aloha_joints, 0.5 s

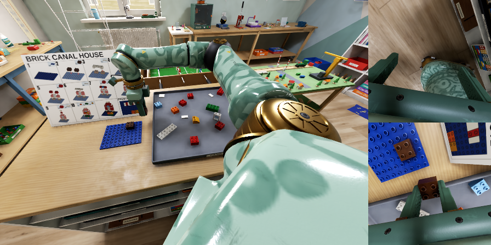R joints 112 56 -98 96 -120 107 -31, 548 -325 875, -1 0 -100, 60 -80 -1, 31. L joints 30 44 -40 121 86 -123 93, 396 239 665, 0 0 -100, 0 -100 0, 110. Torso joints 196. Base. Head -58 46. Camera 175 -68 1229, 37 -59 -72, -85 -53 0
[0.519, 0.771, -0.694, 2.119, 1.505, -2.150, 1.617, 1.00, 1.961, 0.984, -1.709, 1.682, -2.094, 1.867, -0.546, 0.28, 0.196, 0.000, 0.000, 0.000, -1.012, 0.803]

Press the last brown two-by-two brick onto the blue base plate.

[0.519, 0.771, -0.694, 2.120, 1.506, -2.151, 1.618, 1.00, 1.868, 0.586, -1.690, 1.316, -2.077, 1.789, -0.588, 0.18, 0.196, 0.000, 0.000, 0.001, -1.011, 0.803]
